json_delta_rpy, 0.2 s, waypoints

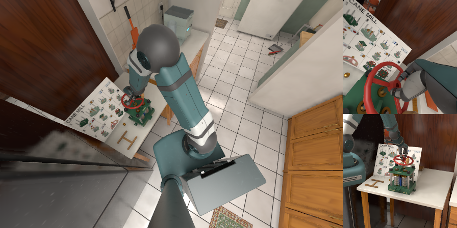R 520 249 256, 5 0 -100, 88 48 5, 12, tips 17 28 124, 15 65 125, 6 45 63. Base. Camera -1 152 929, 41 -15 -90, -35 -94 0

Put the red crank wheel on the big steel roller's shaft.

{"arm": {"position": {"x": -1.3, "y": 0.3, "z": -3.6}, "rotation": {"roll": 0.5, "pitch": 0.6, "yaw": -1.0}, "grip": 0.00, "thumb": {"thumb_x": 0.7, "thumb_y": 27.0, "thumb_z": -10.0}, "index": {"index_x": 4.7, "index_y": -25.3, "index_z": -10.2}, "middle": {"middle_x": 0.0, "middle_y": 0.1, "middle_z": 0.0}}}
